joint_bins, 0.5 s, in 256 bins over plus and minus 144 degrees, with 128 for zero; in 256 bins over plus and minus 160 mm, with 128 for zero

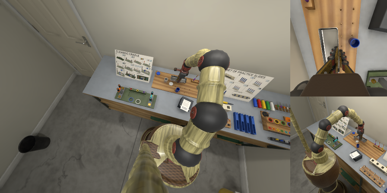R joints -4 38 32 72 0 38 92, 686 40 109, 0 -1 -100, -100 -4 0, 2. Torso joints 409. Base. Camera 38 210 1016, 37 12 -92, 31 -95 0

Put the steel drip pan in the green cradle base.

117 125 129 131 128 126 139 1 128 128 128 128
